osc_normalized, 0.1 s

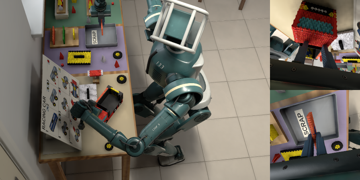R 318 -450 132, 0 0 -100, -99 12 0, 8. L 438 91 104, -40 -40 -82, 71 -70 0, 34. Base. Camera 482 970 1673, -14 -51 -85, -98 22 3

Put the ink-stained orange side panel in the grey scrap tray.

[0.004, -0.005, -0.039, 0.000, 0.000, 0.000, 0.91, 0.000, 0.000, 0.000, 0.000, 0.000, 0.000, 0.38, 0.000, 0.000, 0.000]
